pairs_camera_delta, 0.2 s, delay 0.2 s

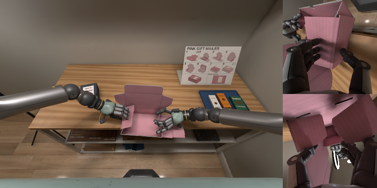R 99 146 701, -93 16 32, -15 64 -76, 59, tips 0 -40 145, 23 81 143, 0 37 147, -23 37 147. L -110 135 702, 72 48 50, -69 41 59, 50, tips 0 35 145, 23 -33 147, 0 -33 147, -23 -33 147. Base. Camera 718, 0 -63 -78

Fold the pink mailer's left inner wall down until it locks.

R: position x=+1 y=+8 z=+6 rotation rx=+0.1 ry=-0.2 rz=+0.2 grip=-36 thumb thumb_x=+0 thumb_y=+23 thumb_z=-5 index index_x=+0 index_y=-29 index_z=+6 middle middle_x=+0 middle_y=-11 middle_z=-2 ring ring_x=+0 ring_y=-12 ring_z=-2 | L: position x=+1 y=+0 z=+1 rotation rx=-0.1 ry=+0.0 rz=+0.1 grip=+1 thumb thumb_x=+0 thumb_y=-1 thumb_z=+0 index index_x=+0 index_y=+0 index_z=+0 middle middle_x=+0 middle_y=+0 middle_z=+0 ring ring_x=+0 ring_y=-1 ring_z=-1 | base forward=+0 left=+0 turn_left=+0.0
